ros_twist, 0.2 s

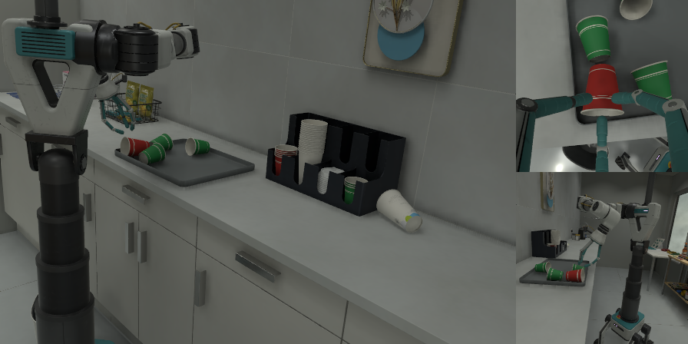R 579 -22 1018, 30 -35 -89, -95 -21 -23, 30, tips 0 -22 200, 19 11 199, -18 11 199. Base. Camera -1255 -539 1486, 95 0 -31, 3 -100 8

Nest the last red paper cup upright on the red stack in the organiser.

twist: {linear: {x: 0.009, y: -0.013, z: -0.075}, angular: {x: 0.00, y: 0.00, z: 0.00}}
gripper: {position: 0.030}
thumb: {thumb_x: 0.000, thumb_y: 0.000, thumb_z: 0.000}
index: {index_x: 0.000, index_y: 0.000, index_z: 0.000}
middle: {middle_x: 0.000, middle_y: 0.000, middle_z: 0.000}
cmd_vel: {linear: {x: 0.000, y: 0.000}, angular: {z: 0.00}}
